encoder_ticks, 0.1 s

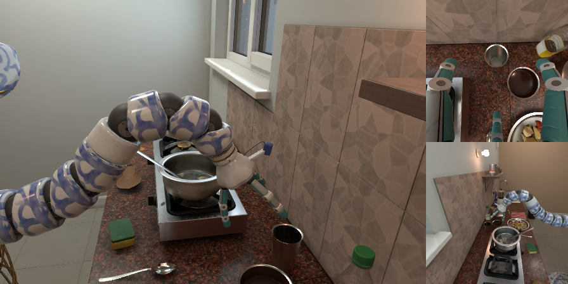R joints -47 27 3 15 2 -37 119, 784 438 1002, 38 37 -85, 29 -92 -27, 142, tips 0 -83 147, 71 41 146, -72 41 147. Torso joints 363. Camera 1021 -138 1403, -50 78 -37, 84 55 3
1517,2360,2081,2220,2073,1628,3403,142,0,-83,147,71,41,146,-72,41,147,363

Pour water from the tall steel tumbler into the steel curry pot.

done
